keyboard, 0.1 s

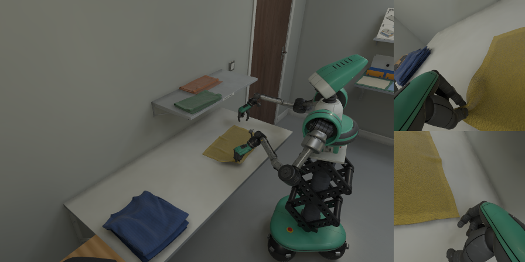R 352 1122 1957, 2 100 0, -99 2 -16, 28, tips 15 17 125, 15 76 125, 6 44 74, -10 40 66, -21 39 60. L 238 1120 1431, -16 99 -3, 97 16 19, 0, tips 15 -35 125, 17 -50 125, 6 -45 63, -10 -43 56, -22 -42 51. Base. Camera 1170, -1 53 85, 100 2 0

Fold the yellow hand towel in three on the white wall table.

R> r1 x1 L> w2 B 0 0 0.1
